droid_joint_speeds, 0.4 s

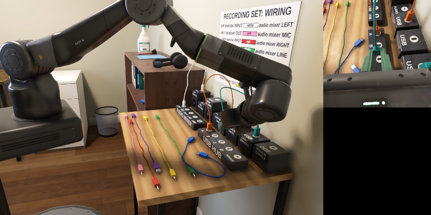R joints 48 76 35 43 99 -124, 551 -395 854, 24 75 -62, 95 -33 -2, 15. Torso joints 478. Base. Camera 19 -835 1153, 52 79 -34, 84 -55 0

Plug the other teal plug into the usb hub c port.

[0.00, 0.11, -0.08, 0.01, -0.02, -0.06, 1.00, 0.000, 0.000, 0.000, 0.000]
